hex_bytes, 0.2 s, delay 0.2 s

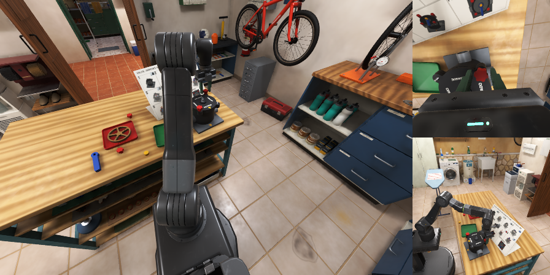R -5 427 766, 0 100 0, 88 0 48, 42. Base. Camera 586, 0 74 67, 100 0 0

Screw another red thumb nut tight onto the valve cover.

7FE8067FF7F68155589F2800800800
